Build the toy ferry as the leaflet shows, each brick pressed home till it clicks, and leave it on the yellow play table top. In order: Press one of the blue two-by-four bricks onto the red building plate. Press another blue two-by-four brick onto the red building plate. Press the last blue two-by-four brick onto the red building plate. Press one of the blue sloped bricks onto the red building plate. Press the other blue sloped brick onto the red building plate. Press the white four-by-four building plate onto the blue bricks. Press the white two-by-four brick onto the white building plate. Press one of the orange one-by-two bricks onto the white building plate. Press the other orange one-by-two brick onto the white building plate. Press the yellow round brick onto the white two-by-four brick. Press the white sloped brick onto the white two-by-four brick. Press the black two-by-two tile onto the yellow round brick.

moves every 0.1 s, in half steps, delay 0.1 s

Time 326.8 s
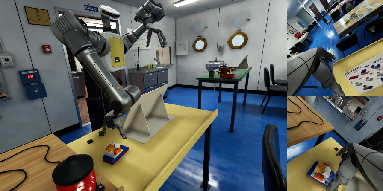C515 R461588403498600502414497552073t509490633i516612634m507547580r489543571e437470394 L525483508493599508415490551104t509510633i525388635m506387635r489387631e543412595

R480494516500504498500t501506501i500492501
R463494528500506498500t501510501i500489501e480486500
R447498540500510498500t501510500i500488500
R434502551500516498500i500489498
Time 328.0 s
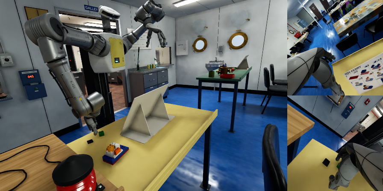C515 R422599432503600504439498579031t514516626i517580624m507547580r489543571e415469394 L525483508493599508415490551104t509510633i525388635m506387635r489387631e543413596

R458536531502510498500t500506502i501492498m500500499r500500499
R476528519502506498500t499496502i500499500m500500501r500500501
R487520511t500499498
R493512505t500501497m500500501r500500501
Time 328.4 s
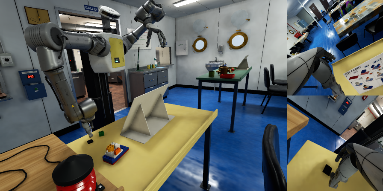C515 R415606437504600506445497584025t514519625i517575623m507547580r489543571e413476394 L525483508493599508415490551104t509510633i525388635m506387635r489387631e543413596

R500506502
Rt501503499
hold
hold
Rt500501500
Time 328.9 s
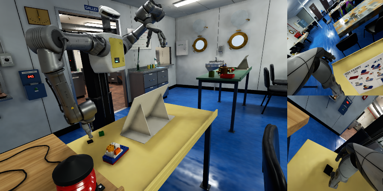C515 R415608438504600506445497584023t515523622i517578624m507547580r489543572e414478394 L525483508493599508415490551104t509510633i525388635m506387635r489387631e543413596

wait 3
R500506502500502500500
R500516500
R500524500498502500500
R500528500
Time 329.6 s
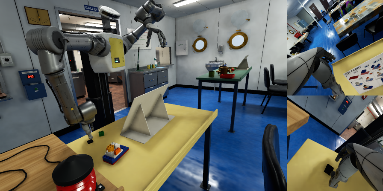C515 R415609437504600506446497584023t515523622i517578624m507547580r489543572e414479394 L525483508493599508415490551104t509510633i525388635m506387635r489387631e543413596

R500528502
R500522502
R498514502
R498508502
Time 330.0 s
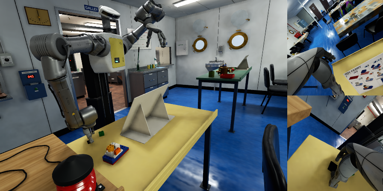C515 R415615437504600505446498584023t515523622i517578624m507547580r489543572e415485395 L525483508493599508415490551104t509510633i525388635m506387635r489387631e543413596

hold
hold
Rt500502500i500498500
Rt501505500i501495500
hold
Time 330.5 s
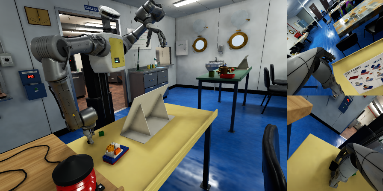C515 R415617437505600505446498584022t515524622i517577624m507547580r489543572e416486395 L525483508493599508415490551104t509510633i525388635m506387635r489387631e543413596

Rt501505500i501495500
Rt501505500i500495500
Rt501505500i500495500
Rt500500499i500498500
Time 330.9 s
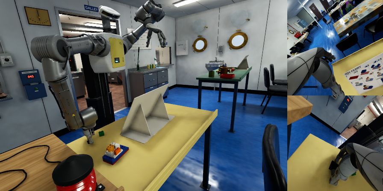C515 R415617437505600505446498584013t516529622i518571624m507547580r489543572e416486395 L525483508493599508415490551104t509510633i525388635m506387635r489387631e543413596

Rt500503499i500497499m500500499r500500499
Rt500505499i501495498m500500497r500500497
Rt500506499m500500496
Rr500500497
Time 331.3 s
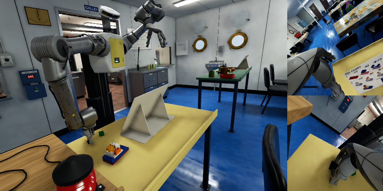C515 R415617437505600505446498584013t516529622i518570624m507547579r489543571e416486395 L525483508493599508415490551104t509510633i525388635m506387635r489387631e543413596

Rt501507498i501494498m500500497r500500497
Rt501507498m500500497r500500497
R500498502t501507498m500500497r500500497
R500488502
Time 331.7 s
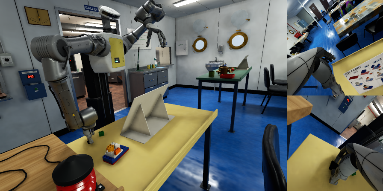C515 R415617437505600505446498584013t516530622i518570624m507547575r489544567e416486395 L525483508493599508415490551104t509510633i525388635m506387635r489387631e543413596

R500474502m500501497r500501498
R502456500500498500500
R509442493500496500500t501508498i501492497m500501497r500501498
R525434477500490500500t500509498i501491497r500501498
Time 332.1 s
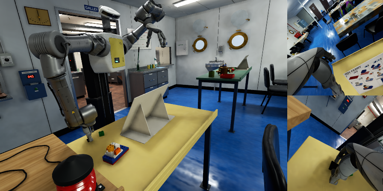C515 R415611437505600505446498584013t516530622i518571624m507548571r489544564e414481394 L525483508493599508415490551104t509510633i525388635m506387635r489387631e543413596

R543434461500484500500
R558442446502480500500t501509498m500501498r500501498
R568454435500478500500
R570462431500476502500
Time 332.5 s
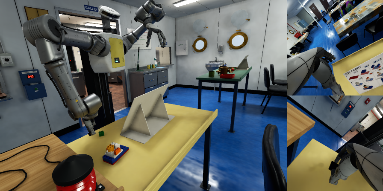C515 R424598429505600506437498578013t516530623i518570624m507548569r489545562e413469395 L525483508493599508415490551104t509510633i525388635m506387635r489387631e543413596

R572468430500474502500
R576478430498474500500e549504495
R576484430498476500500e559506495
R574492432498478502500e557514496
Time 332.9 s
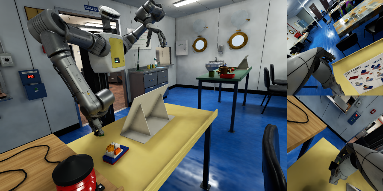C515 R439591413504600507424498565013t516530623i518570624m507549568r489546561e420467394 L525483508493599508415490551104t509510633i525388635m506387635r489387631e543413596

R568500437498480502500e555522498
R554508450498484500500
R542510463498490500500t501509497r500501499
R525516479498494500500
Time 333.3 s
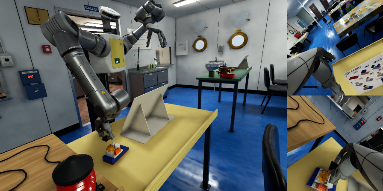C515 R453591400502600507416498554013t516530623i518570624m507549568r489546561e430471394 L526483508493599508415490551104t509510633i525388635m506387635r489387631e543413596

R513516491498496500500t501509497
R504510498t500509497
R500504500t500509497
Rt500509497
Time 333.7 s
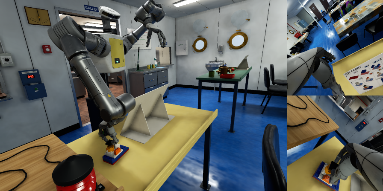C515 R457595396502600507414498551013t516530623i518571624m507549568r489547560e435475394 L525483508493599508415490551104t509510633i525388635m506387635r489387631e543413596

Rt500509498
Rt500509498
Rt500509498i502491496
Rt500509497
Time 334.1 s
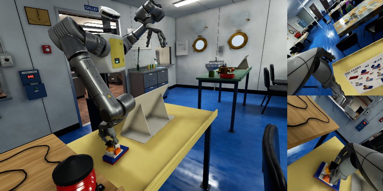C515 R457595396502600507414498551013t516530623i518570624m507549568r489547560e435475394 L525483508493599508415490551104t509510633i525388635m506387635r489387631e543413596

Rt500509497
Rt500509497
Rt500509497
Rt500509497
Rt500509497
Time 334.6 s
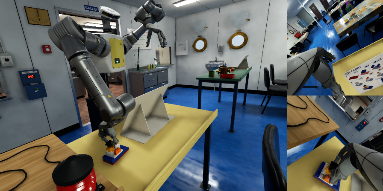C515 R457595396502600507414498551013t516530623i518570624m507549568r489547560e435475394 L525483508493599508415490551104t509510633i525388635m506387635r489387631e543413596

Rt500509497
R500498504494500503500t500509497
R502498504489502507500t500509497
R502500504487502511500t500509497
R502500504487502511500t500509497
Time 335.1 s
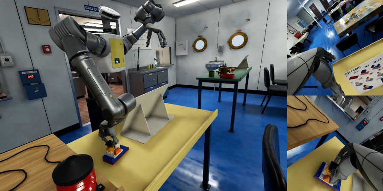C515 R457595396500600503414498551013t516530623i518570624m507549568r489547560e436475394 L525483508493599508415490551104t509510633i525388635m506387635r489387631e543413596

R502500504487502511500t500509497
R502502502489502509500t500509497
R500504502493502505500t500509497
R498504504t501509497
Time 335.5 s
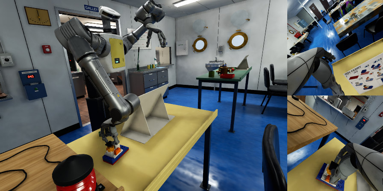C515 R458596396492599494415497553013t516530622i518570624m507549568r489547560e441476394 L525483508493599508415490551104t509510633i525388635m506387635r489387631e543413596

R498506504t501509497
R500506502t501509498
R500506504
R497506506
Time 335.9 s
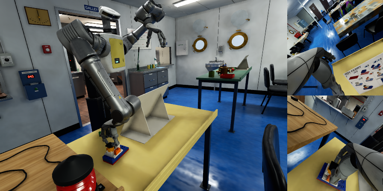C515 R457597396491599493416496554013t516530622i518570624m507549568r489547560e442477394 L525483508493599508415490551104t509510633i525388635m506387635r489387631e543413596

R497506506
R498508504
R498512504
R498514504
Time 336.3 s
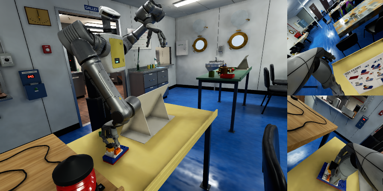C515 R457599397491599493416497554014t516530623i519570624m507549568r489547560e442478394 L525483508493599508415490551104t509510633i525388635m506387635r489387631e543413596

R498514504
R498512502
hold
hold
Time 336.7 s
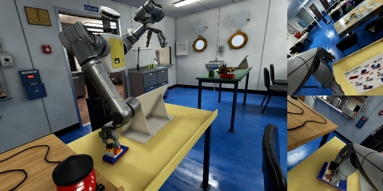C515 R457600397491599493416497554014t516529622i519570623m507549568r489547560e443479395 L525483508493599508415490551104t509510633i525388635m506387635r489387631e543413596

R498504502
R498498502
R498498502
hold
hold
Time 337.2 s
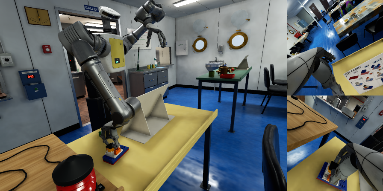C515 R457599397491599493416496554014t516529623i519570623m507549568r489547560e442479395 L525483508493599508415490551104t509510633i525388635m506387635r489387631e543413596

hold
R500498502t501507498i501494498
Rt500502499i500498499
Rt500499500i500501500
hold
Rt500498500i500501500
Rt500498500i500502500
Rt499496500i499504500
